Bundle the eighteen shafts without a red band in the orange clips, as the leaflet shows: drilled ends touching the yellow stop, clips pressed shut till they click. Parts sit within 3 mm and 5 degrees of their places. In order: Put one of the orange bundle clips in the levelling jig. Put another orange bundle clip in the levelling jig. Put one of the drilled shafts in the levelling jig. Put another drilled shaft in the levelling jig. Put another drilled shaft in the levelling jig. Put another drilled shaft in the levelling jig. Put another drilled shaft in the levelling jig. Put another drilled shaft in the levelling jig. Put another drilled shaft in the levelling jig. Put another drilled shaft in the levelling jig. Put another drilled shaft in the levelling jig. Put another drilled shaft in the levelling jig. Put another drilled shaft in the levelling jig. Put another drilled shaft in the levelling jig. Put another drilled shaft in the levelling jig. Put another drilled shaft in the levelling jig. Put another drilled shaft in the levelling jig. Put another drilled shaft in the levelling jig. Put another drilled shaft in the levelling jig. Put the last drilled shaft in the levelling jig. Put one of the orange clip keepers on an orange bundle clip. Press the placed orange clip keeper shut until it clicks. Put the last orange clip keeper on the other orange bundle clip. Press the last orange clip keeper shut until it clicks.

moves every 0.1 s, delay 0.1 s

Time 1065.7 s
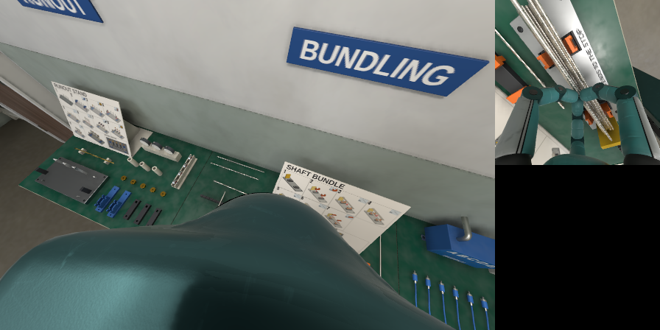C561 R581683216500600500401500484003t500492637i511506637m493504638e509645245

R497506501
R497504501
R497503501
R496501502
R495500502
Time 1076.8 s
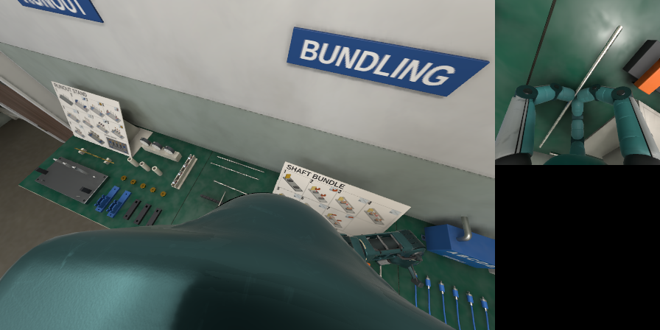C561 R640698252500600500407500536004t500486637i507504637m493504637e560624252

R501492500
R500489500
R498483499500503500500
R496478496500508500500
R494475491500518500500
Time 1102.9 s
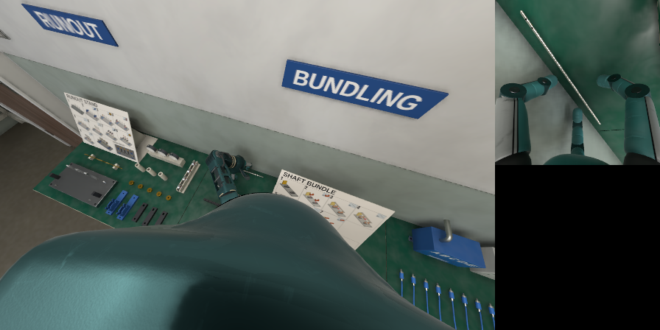C561 R490704355509597522402512487071t500455652i536521653m462522652e492638279

Ri492495498
Ri492495498
Ri492495497
Ri492495497
Ri492495497
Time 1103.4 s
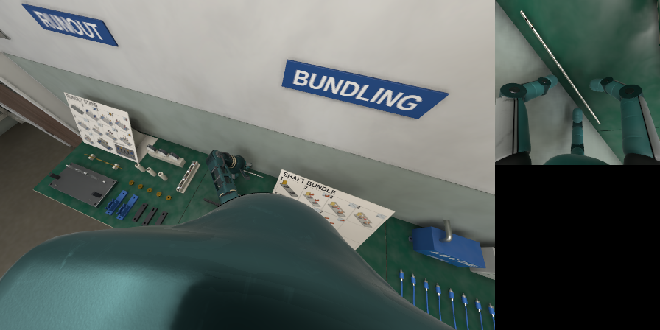C561 R490704355509597522402512487062t500455652i524514649m462522652e492638279

Ri494496498
Ri494497498
Ri494497498
Ri495497499
Ri495497499
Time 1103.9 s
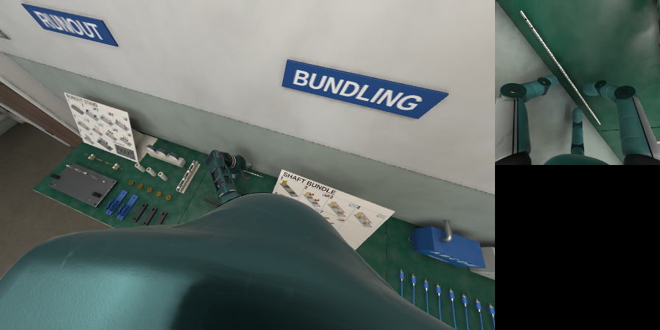C561 R490704355509597522402512487055t500455652i516509646m462522652e492638279

R500502501500499500500i495497499
R500503501i495497498
R501504501i495497498
R501505501i495497498
R501506501i495497498
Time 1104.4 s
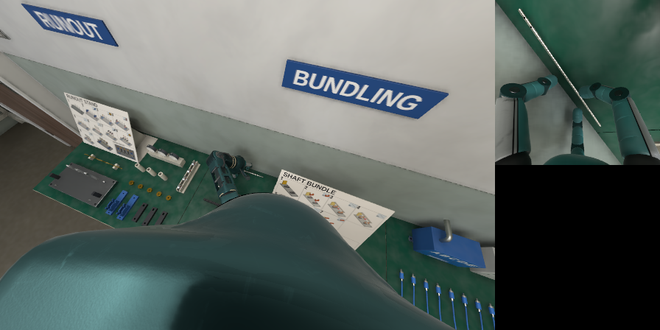C561 R490706355509597522402512486049t500455652i509505644m462522652e492638280

R501506501i495497498
R500506502i495497498
R500506502i495497498
R500506502i495497497
R501505501i495497497
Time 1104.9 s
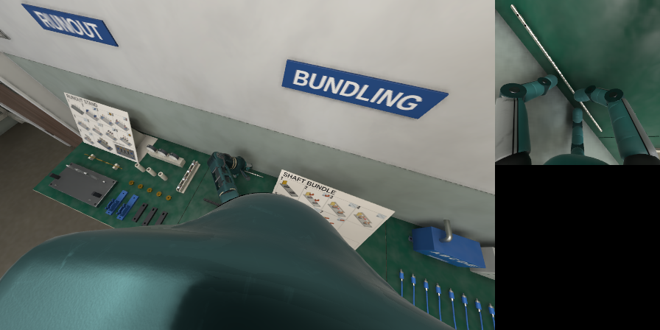C561 R491709356509597522402512486044t500455652i501501641m462522652e491637281

R501504501i495497497
R501503501i495497497
R500503501i495497497
R500502500i495497497
R500501499
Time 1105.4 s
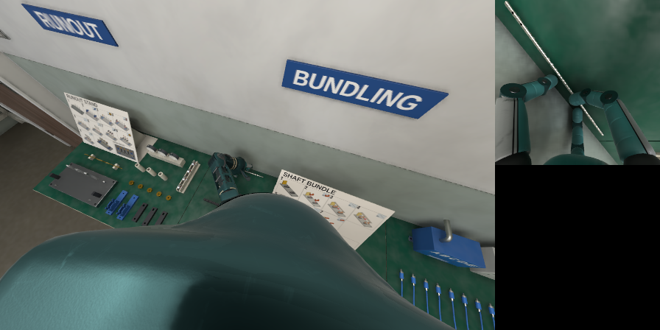C561 R491711356509597522402512486047t500455652i494497637m462522652e491636282

R499500497
R498500493
R496500490
R495500488
R495500487
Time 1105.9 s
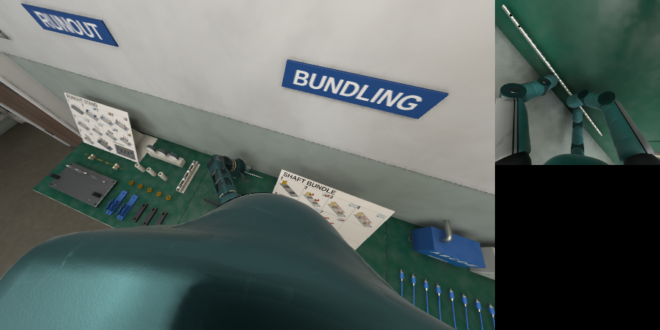C561 R489711353509597523402512486049t500455652i492495636m461522652e491638279

R495500486500500501500
R494501486
R495501486
R495501486
R495501487
